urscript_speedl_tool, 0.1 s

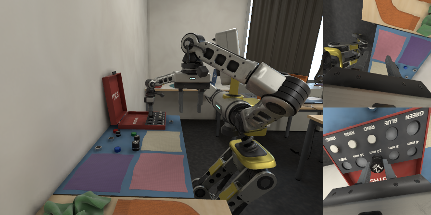R -77 394 1220, 0 100 0, -4 0 -100, 34. L 97 174 581, 0 100 0, -100 0 4, 50. Base. Camera 466, 0 28 96, 100 0 0

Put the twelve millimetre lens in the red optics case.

speedl(in_tool([0.000, -0.001, 0.043, 0.00, 0.00, 0.00]), a=5) # right
rq_move(189) # right
speedl(in_tool([0.000, 0.000, 0.000, 0.00, 0.00, 0.00]), a=5) # left
rq_move(140) # left
set_base([0.000, 0.000, 0.00])
